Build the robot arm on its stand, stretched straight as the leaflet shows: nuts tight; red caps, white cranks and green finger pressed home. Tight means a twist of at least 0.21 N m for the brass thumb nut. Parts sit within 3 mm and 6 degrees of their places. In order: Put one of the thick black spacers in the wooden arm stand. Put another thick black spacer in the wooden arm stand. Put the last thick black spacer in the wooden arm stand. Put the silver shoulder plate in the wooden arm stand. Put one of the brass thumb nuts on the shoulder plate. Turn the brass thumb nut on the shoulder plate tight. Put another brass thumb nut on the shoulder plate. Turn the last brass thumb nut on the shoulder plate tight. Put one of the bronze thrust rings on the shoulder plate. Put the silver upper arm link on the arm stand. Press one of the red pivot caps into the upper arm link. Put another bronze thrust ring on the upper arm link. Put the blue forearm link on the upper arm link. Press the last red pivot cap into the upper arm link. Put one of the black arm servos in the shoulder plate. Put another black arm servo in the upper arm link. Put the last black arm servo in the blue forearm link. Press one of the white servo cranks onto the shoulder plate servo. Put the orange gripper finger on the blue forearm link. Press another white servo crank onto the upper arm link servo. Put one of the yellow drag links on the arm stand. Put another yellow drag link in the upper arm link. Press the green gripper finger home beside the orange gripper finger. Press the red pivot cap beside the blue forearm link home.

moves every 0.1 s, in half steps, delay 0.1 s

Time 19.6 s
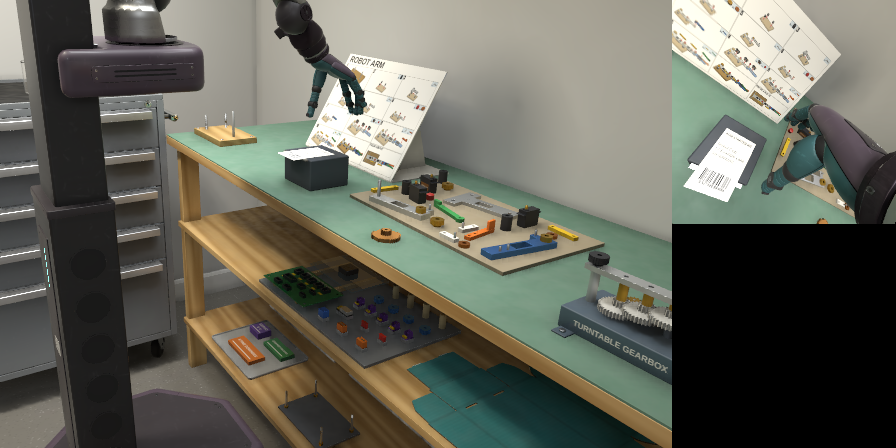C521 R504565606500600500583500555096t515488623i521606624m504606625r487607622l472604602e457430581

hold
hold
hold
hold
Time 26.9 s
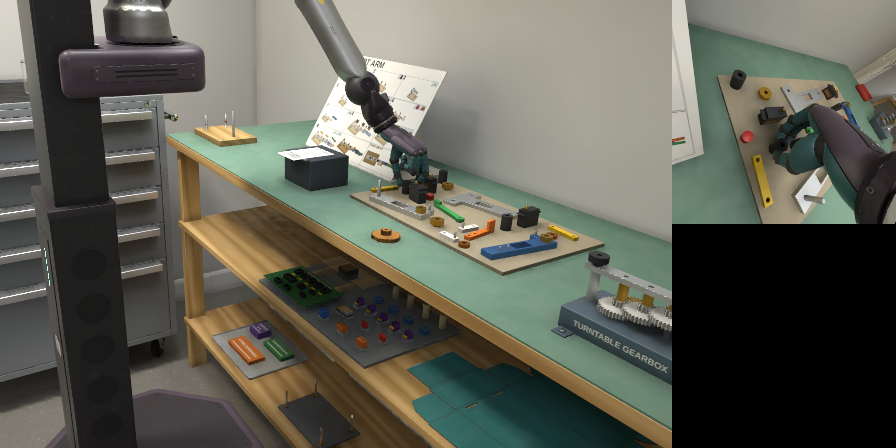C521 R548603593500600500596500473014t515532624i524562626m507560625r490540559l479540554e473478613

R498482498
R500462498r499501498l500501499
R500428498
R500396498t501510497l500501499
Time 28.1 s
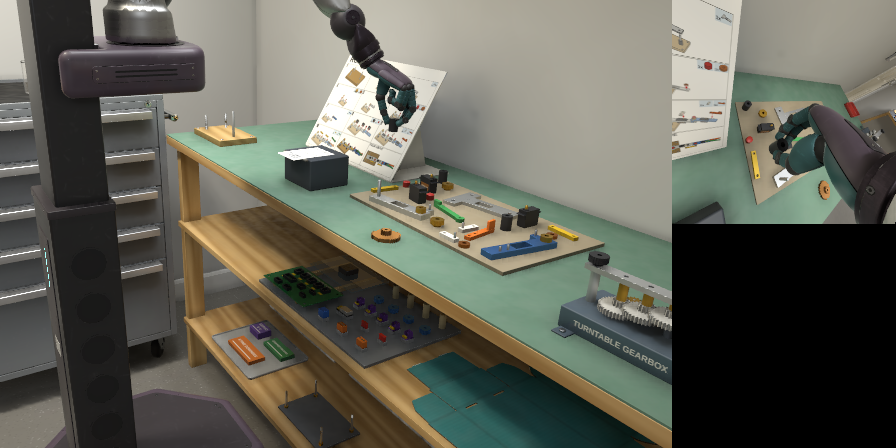C521 R537568604500600501599500485014t515532624i524562626m506560625r490543556l478542551e453448610

R393498599502466502500
R393500599502466502500
R393500599502466502500
R393498599500466500500
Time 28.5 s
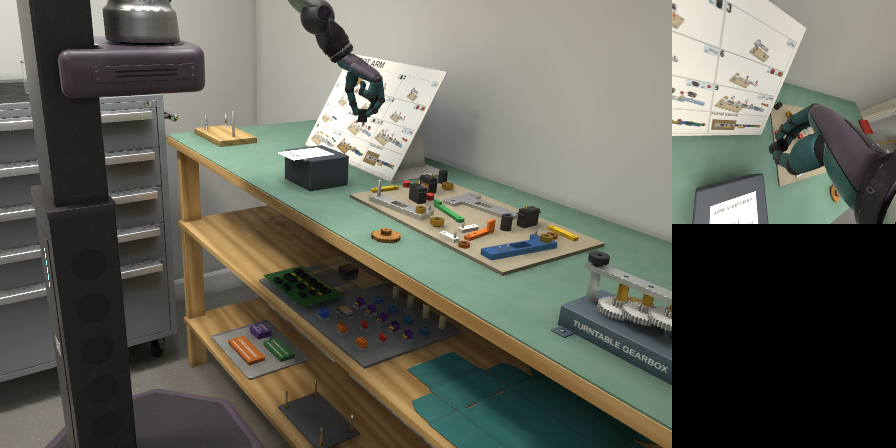C521 R519567621500600501600500504014t515532624i524562626m506560625r490543556l478542551e440444613

R391498599500466500500
R391498598500466500500
R391498598502466500500
R393498599502466500500
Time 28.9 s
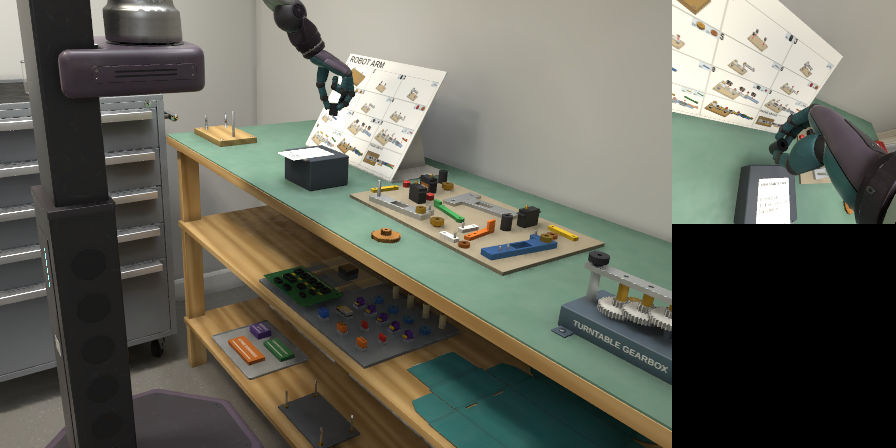C521 R502567637500600501597500523014t515532624i524562626m506560625r490543556l478542551e426443617

R393498599502466502500
R393500599502466502500
R393500599502466502500
R393500597502466500500
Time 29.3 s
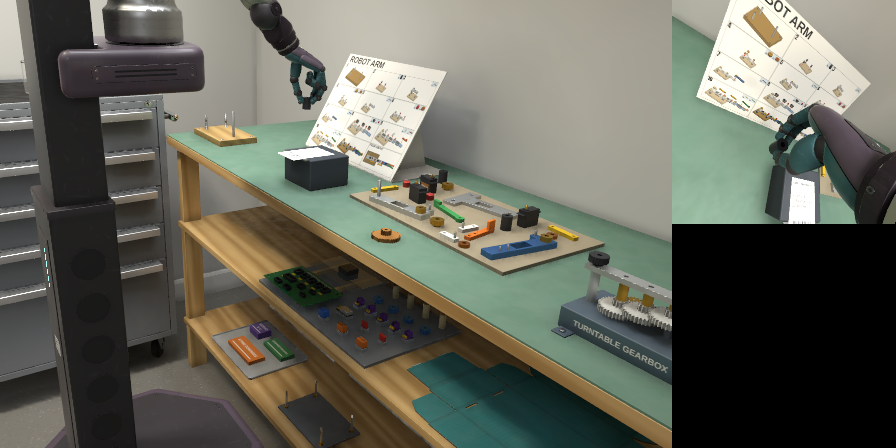C521 R485567654499600501591500541014t515532624i524562626m506560625r490543556l478542551e415443618

R391498599502466500500
R391498598500466500500
R391498599502466500500
R393498599502466500500
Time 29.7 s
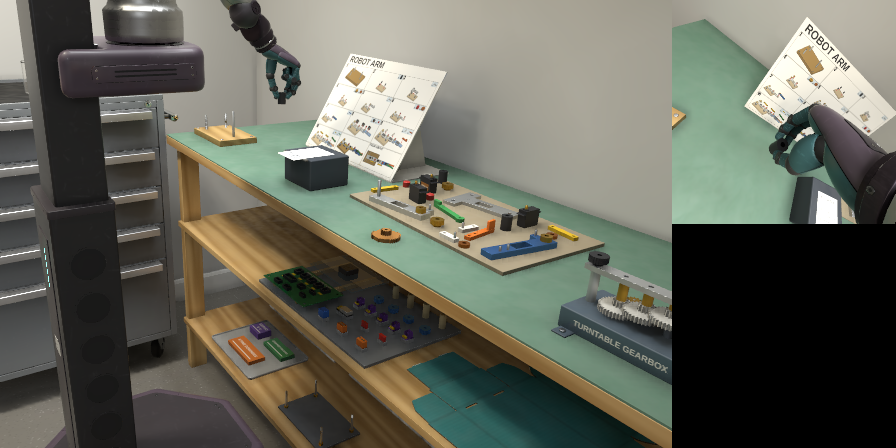C521 R467567671499600502582500557014t515532624i524562626m506560625r490543556l478542551e404445619

R393498599502464500500
R393498599502464500500
R393498599502466500500
R391498599502466500500t500511497i499492497m500497499
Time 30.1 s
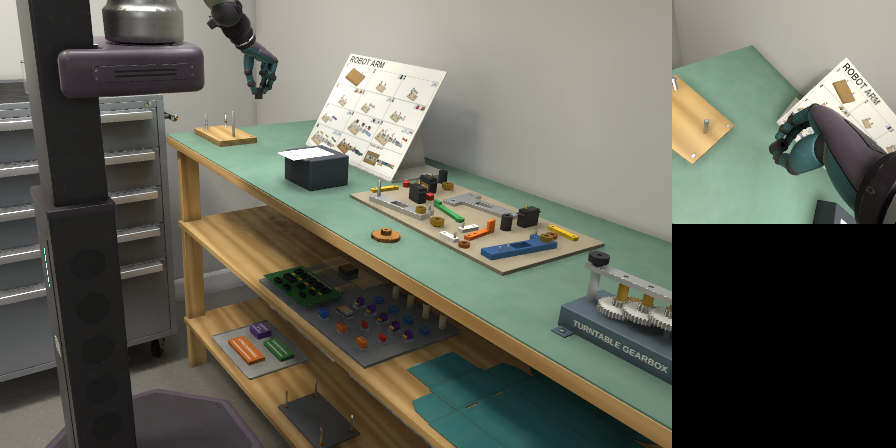C521 R450567687499600502569499572014t515532624i524562626m506560625r490543556l478542551e398448620

R391498599502466500500
R391498599502466500500
R393498597502466502500
R393498597502466502500
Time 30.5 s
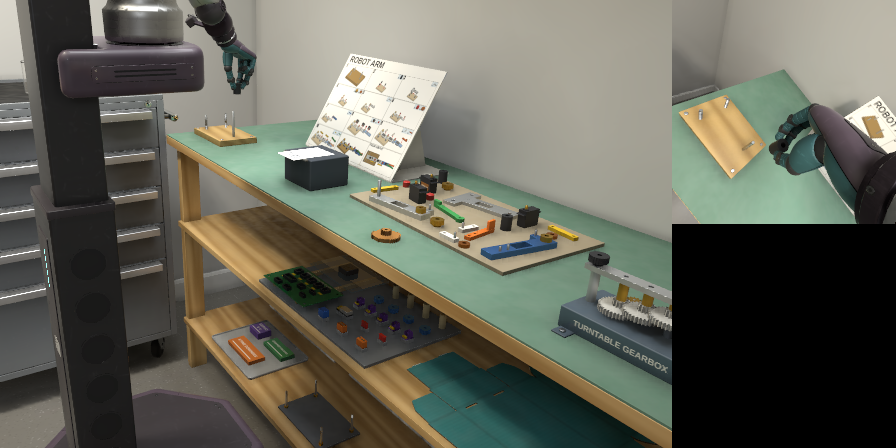C521 R432567704499600502554499584013t514532624i524561625m506560625r490543556l478542551e394453622

R393502597502466500500
R396512595502468500500
R411542581502472500500
R431572563502478500500
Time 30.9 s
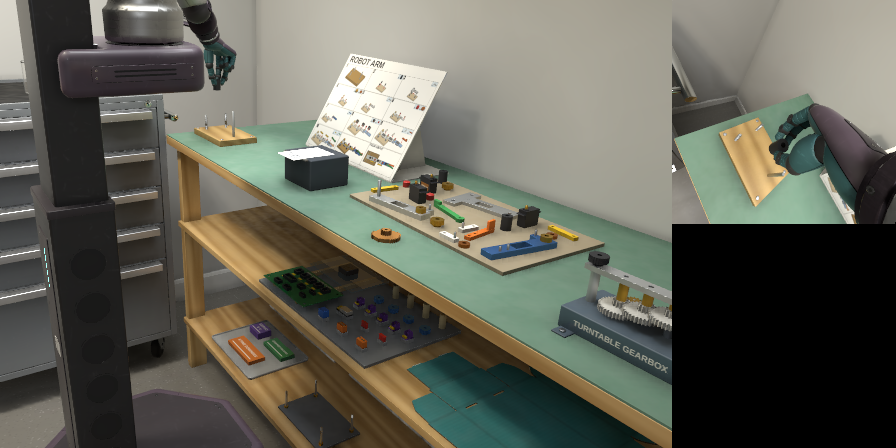C521 R415568721498600502537499593013t514532624i524561625m506560625r490543556l478542551e393460626

R460590537t503511497
R482588516502494502500
R494560503
R498532498
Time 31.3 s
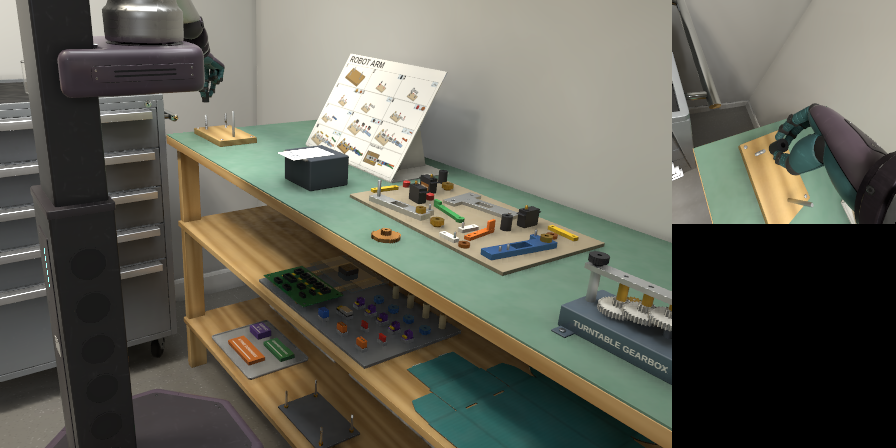C521 R406581729498600502528498596014t514532624i524561625m506560625r490543556l478542551e393474632

hold
hold
R500498496
hold
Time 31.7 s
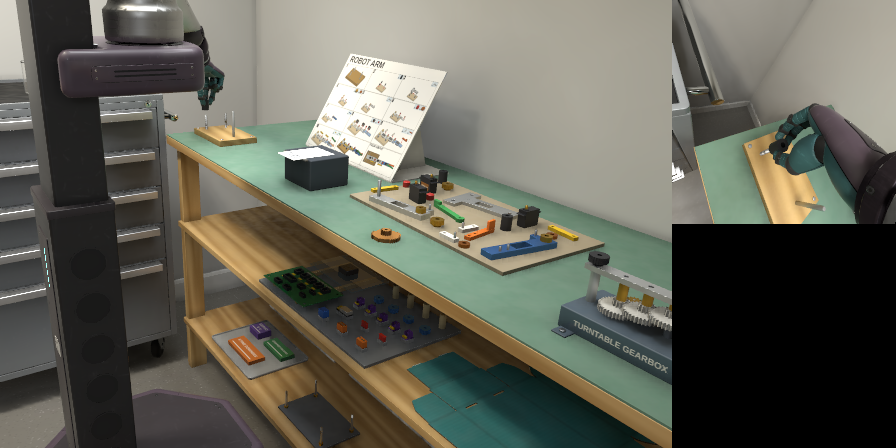C521 R406585729498600503528498596014t514532624i524561625m506560625r490543556l478542551e393477633

R500504498500500498500
R500514498
R498520500500498496500
R500518498
R500514498
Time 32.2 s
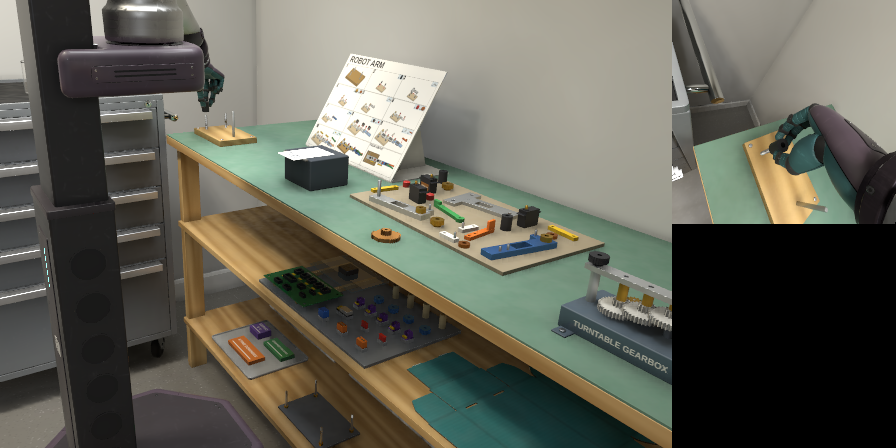C521 R406587730499600503528498596014t514532624i524561625m506560625r490543556l478542551e392479633

R500508498
R500508498
R500508498
R500506496
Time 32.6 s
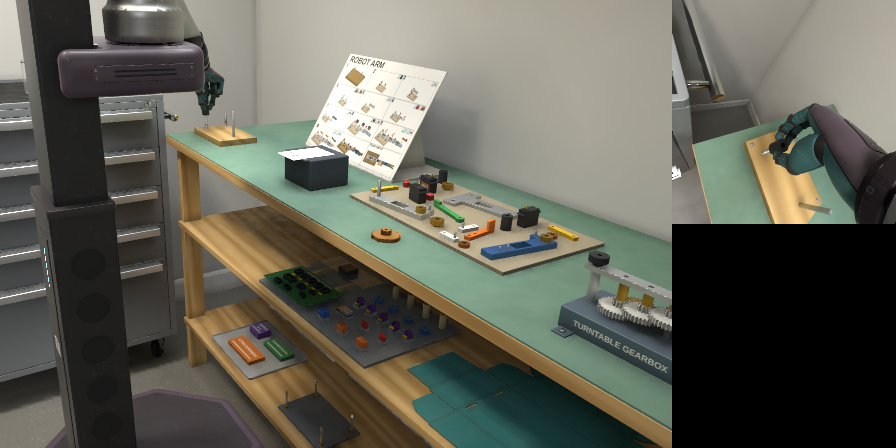C521 R406589730499600502527498596014t514532624i524561625m506560625r490543556l478542551e392481634

hold
hold
hold
hold
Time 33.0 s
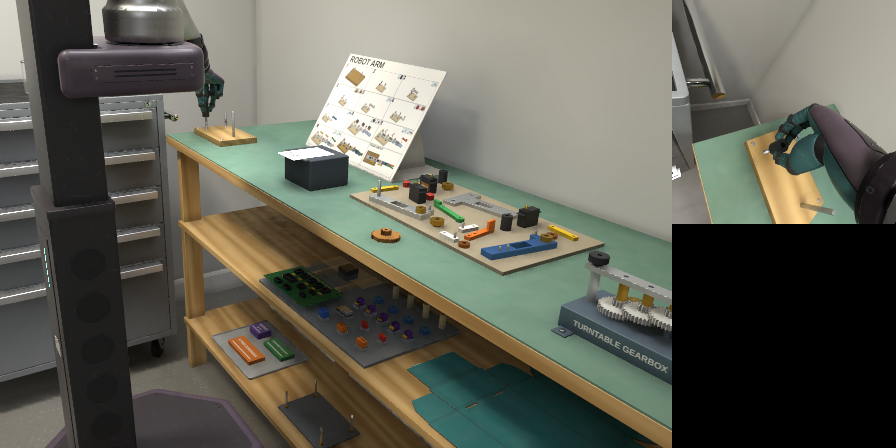C521 R406590730499600502527498596014t514532624i524561625m506560625r490543556l478542551e392481634

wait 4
R500504498498502502500
R500512500
R502522498
R500528498
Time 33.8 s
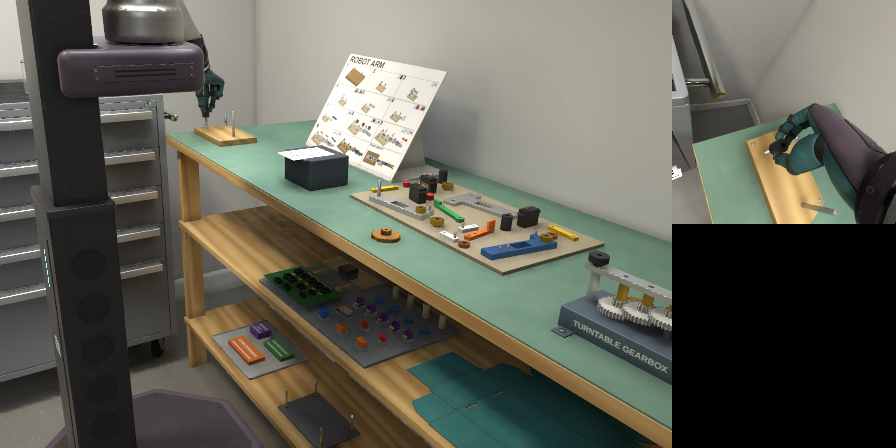C521 R406591730499600502528499596014t514532624i524561625m506560625r490543556l478542551e392482634

R500532496
R500534498
R502530498
R502526498
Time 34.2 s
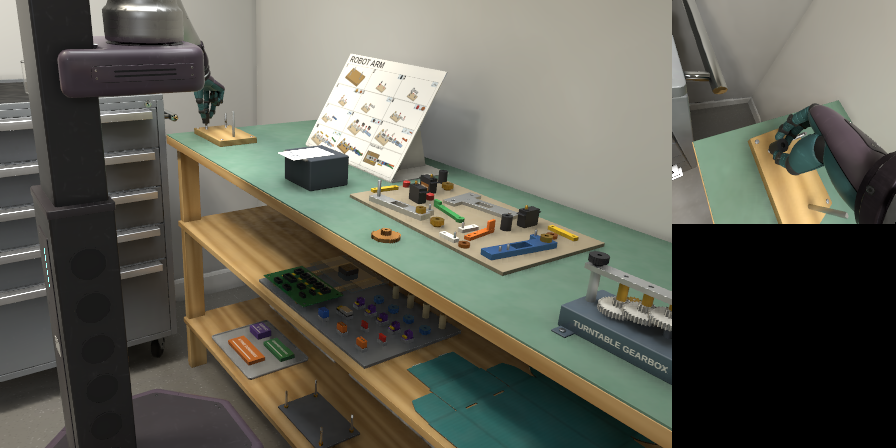C521 R406596730498600501528499596014t514532624i524561625m506560625r490543556l478542551e393486635

R500518498
R500512496
R500506496
hold
